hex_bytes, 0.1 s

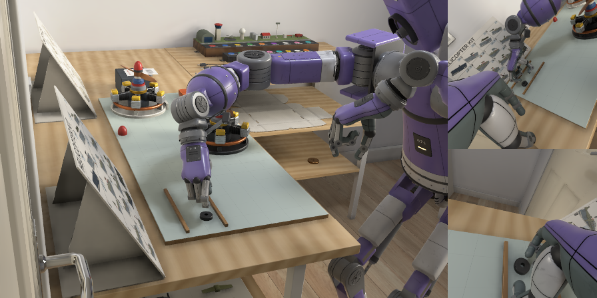R 0 635 1059, 22 98 0, -3 1 -100, 25, tips 17 19 106, 16 74 108, 6 43 74, -10 40 66. L 283 461 996, 0 100 0, 98 0 -20, 18, tips 15 -25 125, 15 -70 126, 6 -44 74, -10 -40 66. Base. Camera 675, 2 43 90, 100 -6 0

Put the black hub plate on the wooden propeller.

7FF84C81B80C8037C9BCC800800800800800800800800800800800800800800800800800800D21800800800800800800800800800800800800800800800
